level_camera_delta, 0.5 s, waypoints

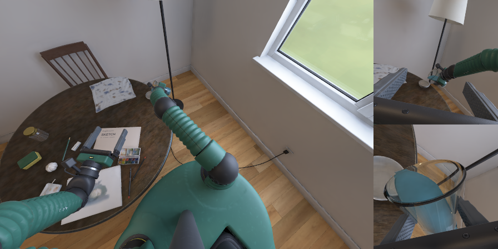R -198 774 756, -9 66 75, 36 -68 64, 72. L -325 504 246, 12 13 99, 99 -2 -11, 110. Base. Head -43 61. Camera 789, 0 87 49, 100 0 0

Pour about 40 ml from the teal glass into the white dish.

R501501500502500492494 L500500500500500500500 B500500500
